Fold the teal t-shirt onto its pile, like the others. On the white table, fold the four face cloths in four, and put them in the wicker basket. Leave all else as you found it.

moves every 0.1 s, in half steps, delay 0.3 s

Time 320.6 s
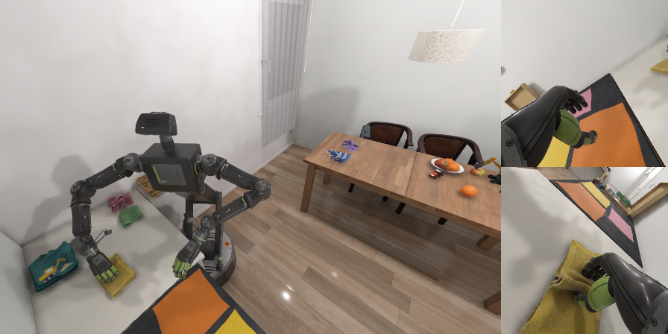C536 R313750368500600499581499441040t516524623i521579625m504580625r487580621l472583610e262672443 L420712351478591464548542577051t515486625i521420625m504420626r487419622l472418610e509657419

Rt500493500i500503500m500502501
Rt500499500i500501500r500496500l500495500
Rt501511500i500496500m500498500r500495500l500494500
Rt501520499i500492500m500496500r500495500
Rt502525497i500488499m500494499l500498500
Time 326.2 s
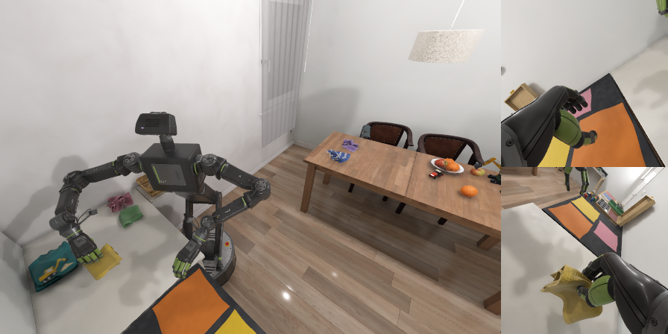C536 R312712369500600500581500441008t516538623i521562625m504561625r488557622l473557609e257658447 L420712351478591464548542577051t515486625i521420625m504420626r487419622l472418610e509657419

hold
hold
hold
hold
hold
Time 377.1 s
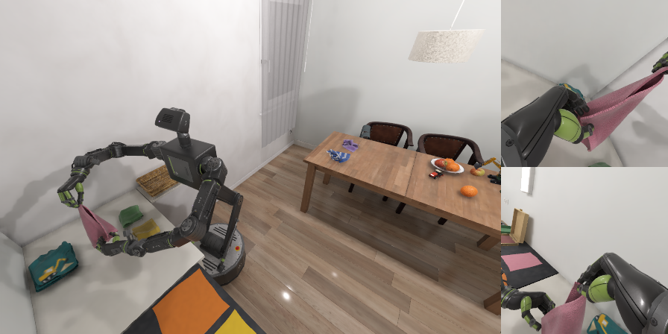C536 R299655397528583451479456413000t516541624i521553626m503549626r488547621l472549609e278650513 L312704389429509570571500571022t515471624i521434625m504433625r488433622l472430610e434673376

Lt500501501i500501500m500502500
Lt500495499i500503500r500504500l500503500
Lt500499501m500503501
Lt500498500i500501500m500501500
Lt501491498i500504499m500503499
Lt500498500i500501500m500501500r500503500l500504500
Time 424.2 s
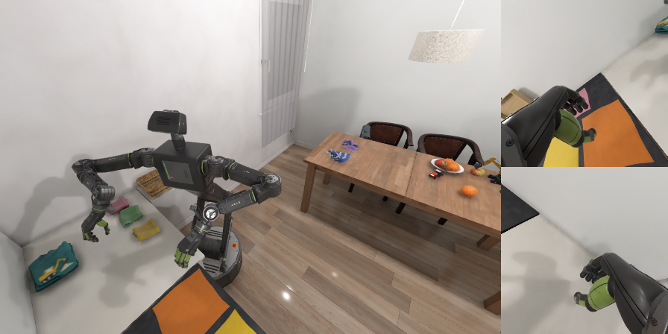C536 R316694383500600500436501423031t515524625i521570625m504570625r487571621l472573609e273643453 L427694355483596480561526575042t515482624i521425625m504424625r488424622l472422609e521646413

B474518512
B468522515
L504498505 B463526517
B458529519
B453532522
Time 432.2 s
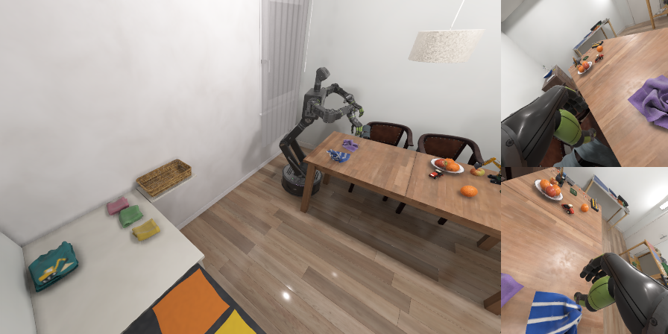C536 R729694639500600500562500421031t515524625i521570625m504570625r487571621l472573609e652643612 L780694742516597480440526576042t515482624i521425625m504425625r488424622l472422609e744646846

hold
hold
hold
R499500502
R506512506500502500500
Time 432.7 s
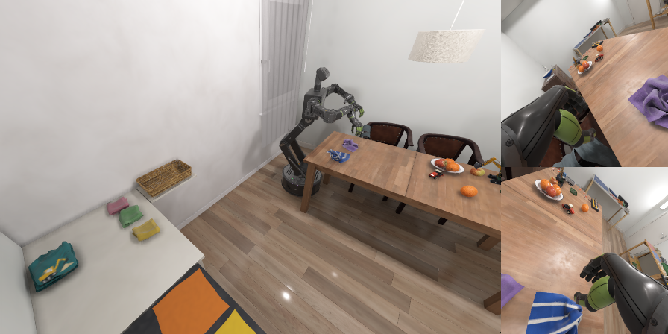C536 R730694640500600500562500421031t515524625i521570625m504570625r487571621l472573609e653643612 L781695743516597480440526576042t515482624i521425625m504425625r488424622l472422609e744646846

R515526513502504501500
R524542523503508502500
R530552529503510502500
R533558531502510501500
R535558532502510501500
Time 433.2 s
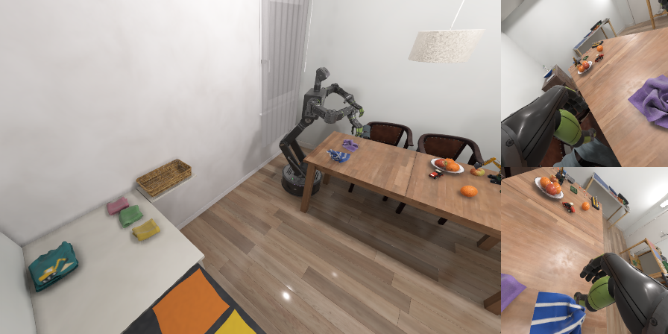C536 R732698642499600501560501420031t515524625i521570625m504570625r487571621l472573609e656645613 L781694742516597480440526576042t515482624i521425625m504425625r488424622l472422609e744646846

R533560531503510502500e558528524
R533560531504510500500e556528528
R533558531503510499500
R533558531502508501500
R531560527502508501500
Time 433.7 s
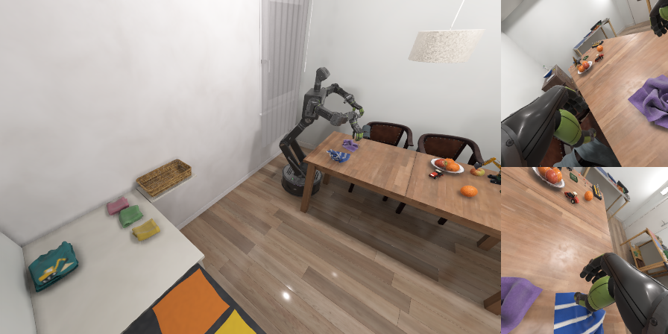C536 R741714650497600504552505415031t515524625i521570625m504570625r487571621l472573609e671652618 L781694743516597480440526576042t515482624i521425625m504425625r488424622l472422609e744646846

R527564525502506501500
R522566522
R517566519e523530525
R511554513501500498500
R507538508
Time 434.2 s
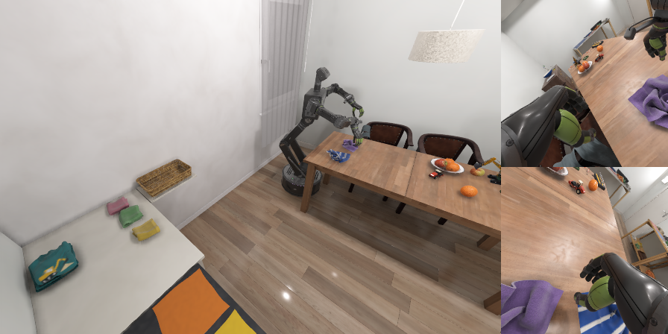C536 R750731658496600506546507411031t515524625i521570625m504570625r487571621l472573609e683662626 L781694743516597480440526576042t515482624i521425625m504425625r488424622l472422609e744646846

R502520504
hold
hold
hold
hold
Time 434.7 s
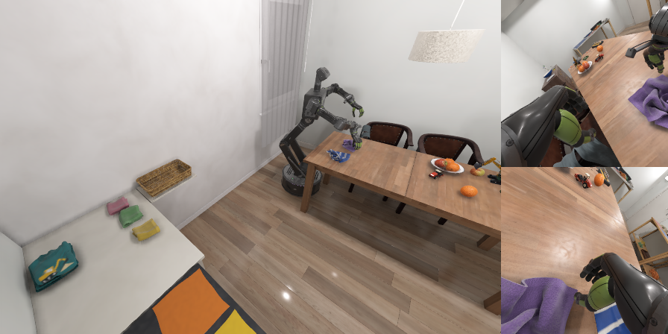C536 R753743661497600506546507411031t515524625i521570625m504570625r487571621l472573609e687669631 L781694743516597480440526576042t515482624i521425625m504425625r488424622l472422609e744646846

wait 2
R497496498
hold
R498498499
hold
R498500499
R498512499
R498524499
R497530501
R497530498
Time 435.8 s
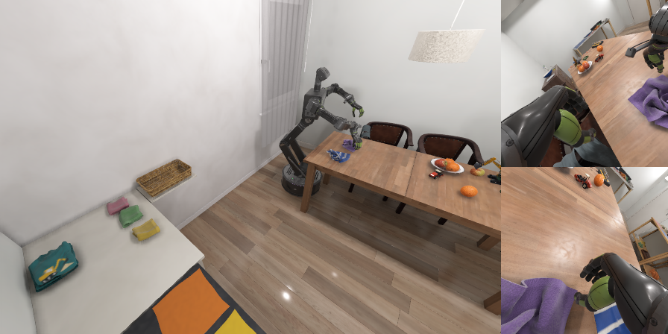C536 R753743660497600506546507411031t515524625i521570625m504570625r487571621l472573609e687669631 L781694743516597480440526576042t515482624i521425625m504425625r488424622l472422609e744646846

R497524498
R498516499
R497510501
R497508501
R498506499
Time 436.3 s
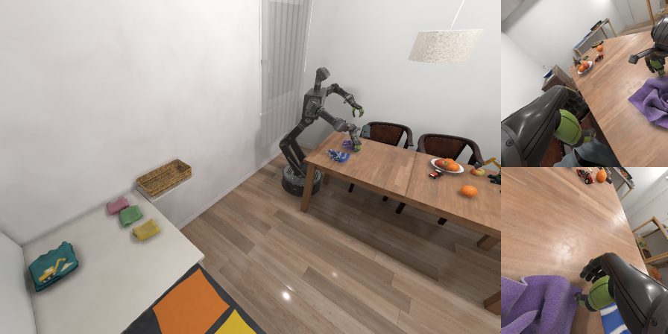C536 R753750660497600506546507411031t515524625i521570625m504570625r487571621l472573609e687673633 L781694743516597480440526576042t515482624i521425625m504425625r488424622l472422609e744646846

hold
hold
hold
R496500500
R496502500
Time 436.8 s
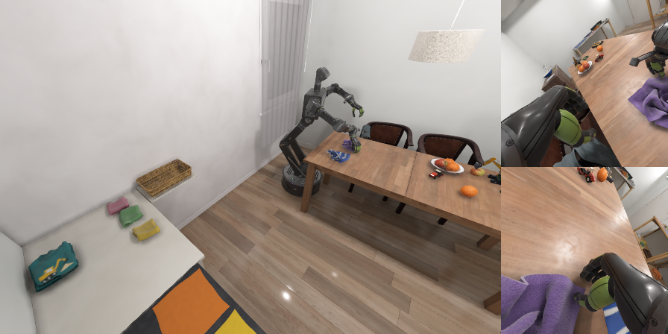C536 R753752660497600506546507411031t515524625i521570625m504570625r487571621l472573609e687674634 L781694743516597480440526576042t515482624i521425625m504425625r488424622l472422609e744646846

R498502499
hold
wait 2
R497502501
R497504501
hold
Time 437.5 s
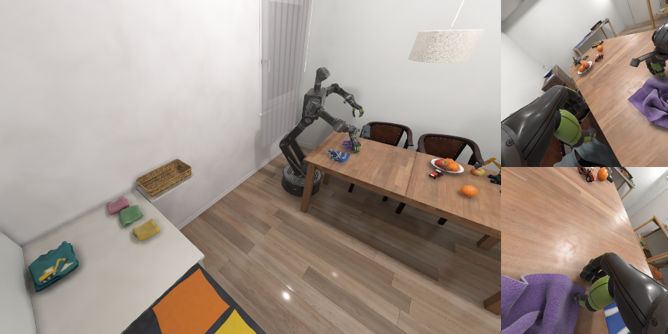C536 R753753660497600506546507411031t515524625i521570625m504570625r487571621l472573609e687674634 L781694743516597480440526576042t515482624i521425625m504425625r488424622l472422609e744646846

hold
R498504499
R498506499
R496506500t500499499
hold
Ri500501501
hold
Rt500503501i500499501m500498501r500497500l500498500
R495504501t500504500i500499500m500499500r500494500l500494500
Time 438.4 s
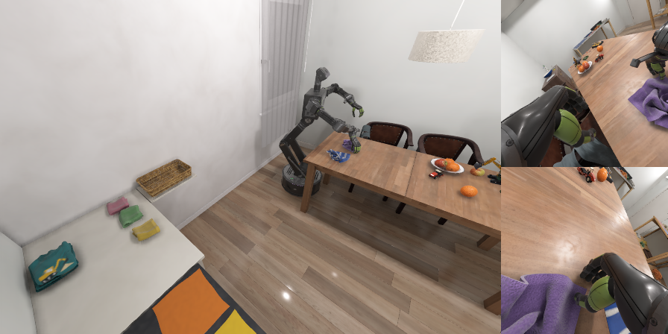C536 R753753660498600506546507411031t515523624i521569625m504570625r487571621l472573609e687675634 L781694743516597480440526576042t515482624i521425625m504425625r488424622l472422609e744646846

R494504503t501511498i500495499m500497499r500494500l500494500
R495504504t502518495i500490497m500494498r500494500l500494500e505496503
R494502506t501515496
Rt501511497i500492498m500495499
R495498501t501508498i500494499m500496500r500498500l500497500
R495498501t501507498i500495499r500497500
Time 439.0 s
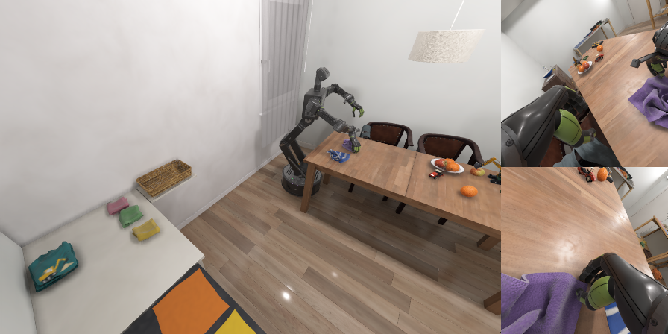C536 R753754661497600506546507411013t516536621i521562624m504565624r487564621l472566609e688675634 L781694743516597480440526576042t515482624i521425625m504425625r488424622l472422609e744646846

R496498502t500506498i500495499m500496499r500497500l500496500
R496498502i500496499m500496499r500496500l500497500
R496498502t500504499i500495499l500497500
R496498502m500498500r500497500l500498500
R496498502t501505499i499494499m500498500r500498500l500498500
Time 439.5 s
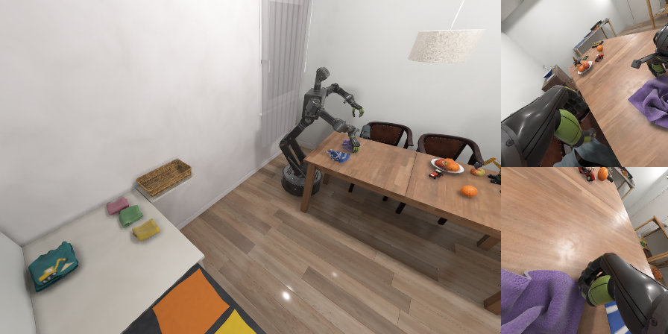C536 R752754662497600506546507411000t516546619i521556623m504559623r487560621l472561609e688674634 L781694743516597480440526576042t515482624i521425625m504425625r488424622l472422609e744646846

R496498502t501506498i499494498m500498500r500498500l500498500
R496498502i499493498m500498500r500498500l500498500
Rt501507498i500492498m500498500r500498500l500498500
Rm500498500r500498500l500498500
Rt501507497i500492497m500498500r500498500l500498500
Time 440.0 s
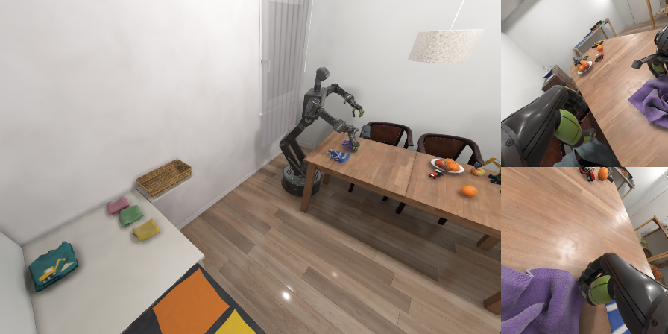C536 R752754663497600506546507411000t516547620i521555624m504556623r487556622l472558609e688675635 L781694743516597480440526576042t515482624i521425625m504425625r488424622l472422609e744646846

Rt502508497i499491497m500497500r500498500l501497500
Rt502509497r500498500
R498498499
Rt502510496i499490496m500497499r500498500l500499500
Ri499489496l500499500
hold
Rt502510496r500499500l500499500
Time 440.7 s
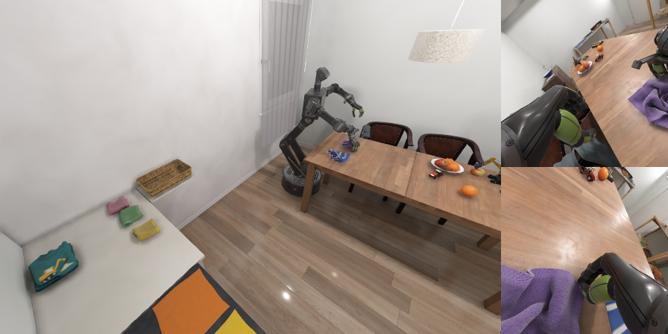C536 R752754663497600506546507411000t515547621i521555625m504553624r487551622l473553610e688675635 L781694743516597480440526576042t515482624i521425625m504425625r488424622l472422609e744646846

hold
R497500498m500498499
Rt502511495l500499500
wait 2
R498492503
R497480505
R499464509
R500454512m501497499
R499452513
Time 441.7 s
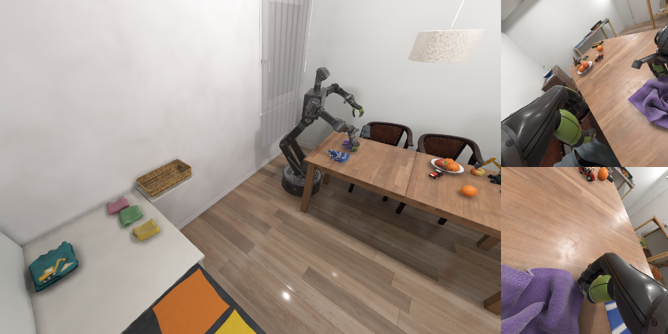C536 R752753663497600506546507411000t515548621i521555625m504552623r487550622l472551610e688675634 L781694743516597480440526576042t515482624i521425625m504425625r488424622l472422609e744646846

R499452513t500495504i500496501m500498502r500497500l500498500e510478499
R498462511e510478499
R499472506t500497503i500493499m500497501
R498486503t500503501i500492498m500496500
Rt501502499i500497499m500500499r500504500l500504500
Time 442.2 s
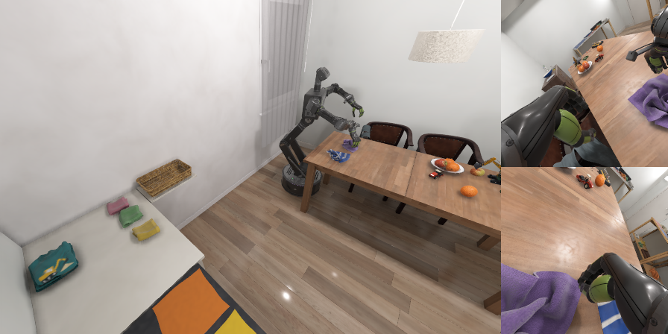C536 R752741666497600506546507411000t515545623i521555627m504551625r487549622l472550610e689670633 L781694743516597480440526576042t515482624i521425625m504425625r488424622l472422609e744646846

R498498499t500501499i500499499m500501499
Rl500503500
Rt501504498i499496498m500499499
Rt501506498
Lr500501500l500502500
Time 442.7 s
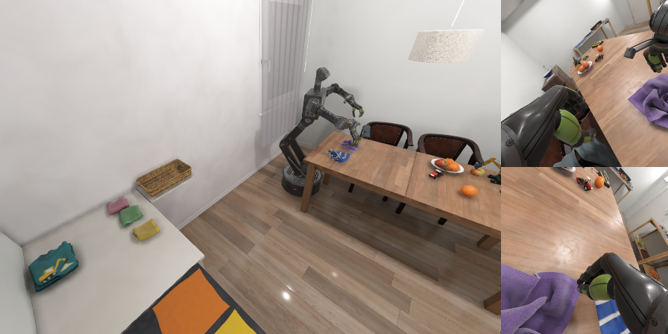C536 R752739667497600506546507411000t515542625i521553626m504551625r487550622l472553610e690668633 L781694743516597480440526576042t515482624i521425625m504425625r488424622l472422609e744646846

R494492494499498497500t501503499i500497499m501500500r500501500l500501500 L489506496496498500500t500495500i500503500m500501500
R488484489500494493500t501498500i500500499m500503500r500504500l500504500 L479518492492496498500t500497500i500502500m500503500r500503500l500503500
R482474480500490488500t500493500i500504499m500506500r500506500l500505500 L467534485488494497500t500494499i500503500m500502500
R477466473497488485500t500494500l500505500 L458544480483494497500t500498500i500502500m500503500r500503500l500503500
R474462469497488485500t500493500i500506500m500506500r500506500l500506500 L452548479480494498500t500495500i500503500m500501500
R476462470497488485500t500494500m500505500r500505500l500506500 L454548480480492498500t500499500m500503500r500503500l500503500
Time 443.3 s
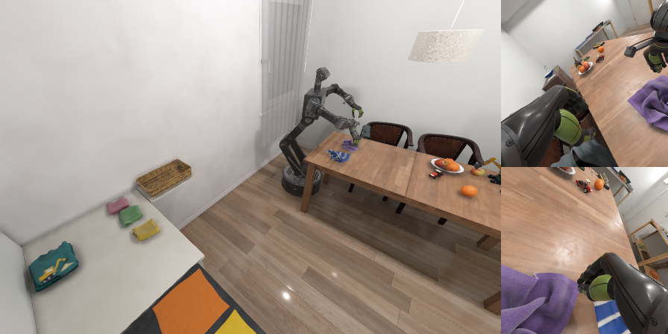C536 R751738666499600506548506412000t515543624i521553626m504551625r487552622l472554609e688667631 L779696742517596477439529574038t515479624i521427625m504426625r488425622l472424609e744647846

R476462470497486485500t500495500i500505500m500505500r500505500l500505500 L455548481480492495500t500496500i500503500m500501500
R476464470498486483500t500495500i500505500m500505500r500505500l500505500 L456548479480492495500t500499500m500503500r500503500l500503500
R476464470498486483500e439478469 L456548479480492495500t500496500i500502500m500501500
R476464470497486485500t500495500i500504500m500504500r500504500l500504500e440474472 L455548478480492498500t500499500i500502500m500503500r500503500l500503500
R476462470497486485500 L455548478480492498500t500496499i500503500m500501500
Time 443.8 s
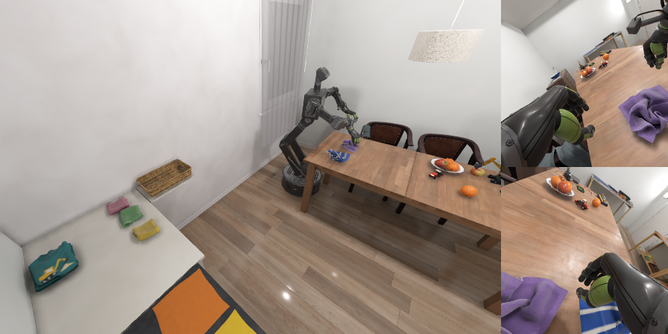C536 R746728658512599504558496418011t515534624i521560625m504560625r487561622l472563609e675662621 L769709736522590462435542564030t515475624i521430625m504429625r488429622l472428609e745656845

R478462471499488486500t500496500i500504500m500504500r500504500l500504500 L458548480480492495500t499500500i500502500m500503500r500502500l500502500e503564467
R478464471500488484500 L462550482482492494500t500496500i500502500m500501500
R476464470498486483500t501496500i500504500m500504500r500504500l500504500 L468556484486494496500t500501501i500501500m500502500
R475464472497486485500 L476560486489496498500t500495499i500504499
R475462472497486485500t500495500i500504500m500504500r500504500l500504500 L480562486489496498500t500502500i500499500
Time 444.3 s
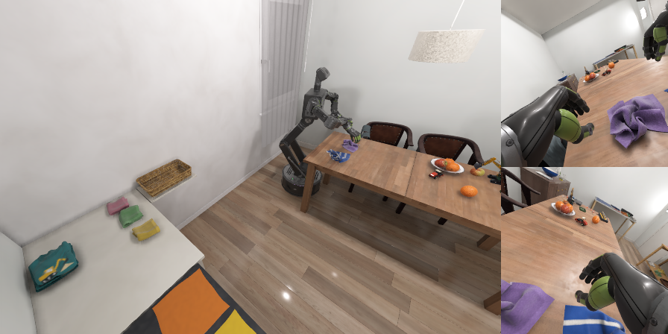C536 R741719650526596505566486426023t514528624i521566625m504566625r487567622l472568610e658657614 L757723730528581448432555549023t515471624i521434625m504432625r488433622l472431609e746672838

R478462471497488485500 L482564487489496498500i500499500m500501500e490550466
R478464471497488485500t500497500i500503500m500503500r500503500l500503500 L484562488491496499500
R482472476499490486500 L487552490494496499500
R484478484499492490500 L490538494497498498500
R491488492499496495500 L492520498
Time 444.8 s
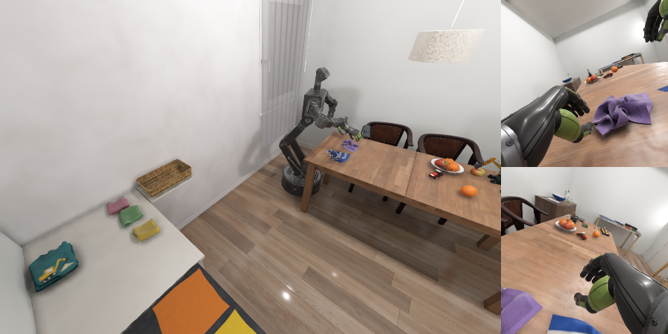C536 R735709642539592507572474435034t515522624i521571625m504571625r487572622l472574610e637653612 L751739725532573440432562539021t515470624i521435625m504434625r488433622l472432609e743688830

hold
R501498503 L499500502499500502500
hold
hold
hold
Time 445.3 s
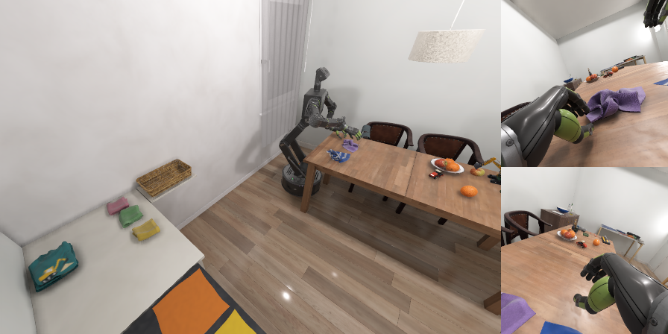C536 R732704638546588509573468440037t515521624i521573625m504573625r487574622l472575610e627651613 L749748724534571438432564536022t515472624i521435625m504434625r488433622l472432609e741694825

hold
hold
R501498503 L501498503
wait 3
L499506497
L500514493
L505514491
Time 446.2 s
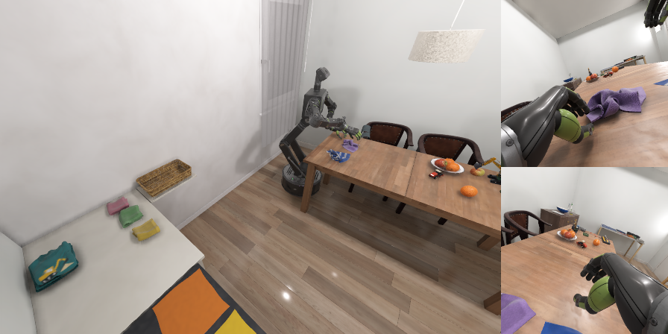C536 R733704638546588509573468440037t515521624i521573625m504573625r487574622l472575610e627651613 L749748724533571438431563535022t515472624i521435625m504434625r488433622l472432609e741694826

L510510490
L514504487
L514500487
L513498489
L511498493e509498489
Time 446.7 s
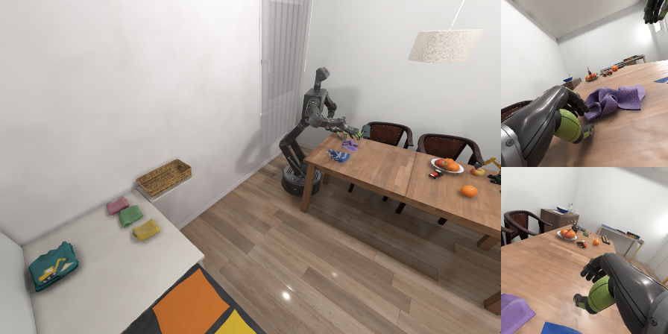C536 R733704638546588509573468440037t515521624i521573625m504573625r487574622l472575610e627651613 L751751721533571438431563535022t515472624i521435625m504434625r488433622l472432609e741696823

L506498497
hold
hold
L497498501
hold
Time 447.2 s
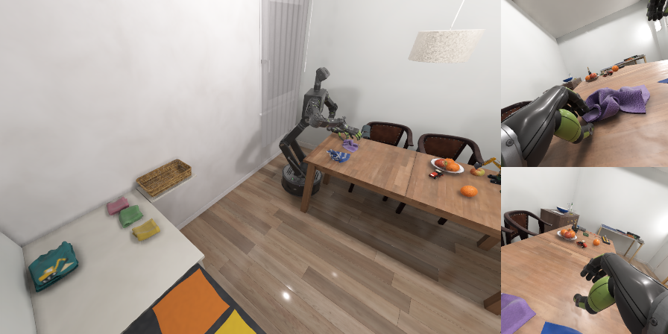C536 R733704638546588509573468440037t515521624i521573625m504573625r487574622l472575610e627651613 L754751719533571438431563535022t515472624i521435625m504434625r488433622l472432609e742696821

hold
L500496500t500497500i500501500r500506500l500506500
L503496499t501489497i500505499m500503499
Lt502481494i500509497m500505498
Lt502481493i500510497m500506498r500502500
Lt501488496r500501500l500501500
Lr500501500
Lt500493498i499506499m500502500r500502500l500502500
